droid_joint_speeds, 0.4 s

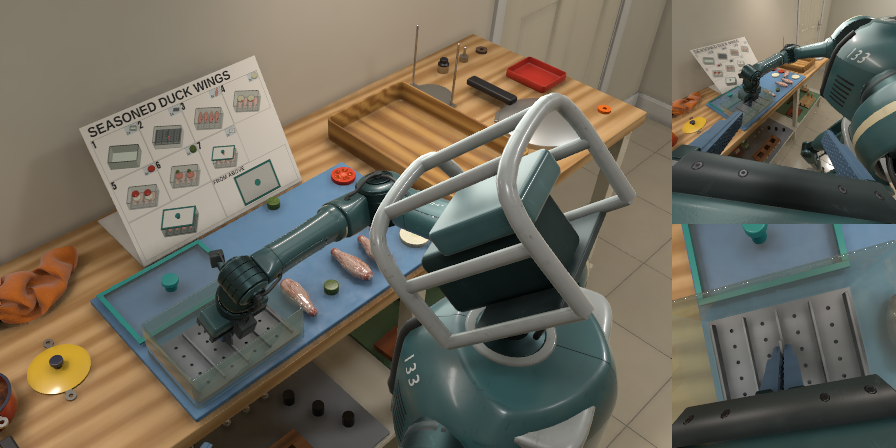R joints 72 29 -82 100 -127 93 93, 513 -120 908, 34 -15 -93, -41 -91 0, 3. L joints -13 59 59 137 -38 85 -43, 236 238 1191, 19 -90 -39, -97 -10 -24, 110. Torso joints 406. Base. Camera -9 576 1921, 30 -68 -66, -91 -41 0

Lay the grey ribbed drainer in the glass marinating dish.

[0.00, 0.00, 0.00, 0.00, -0.01, 0.00, 0.00, 0.83, 0.00, 0.00, 0.00, 0.00, 0.00, 0.00, 0.00, 0.00, 0.000, 0.000, 0.000, 0.000]
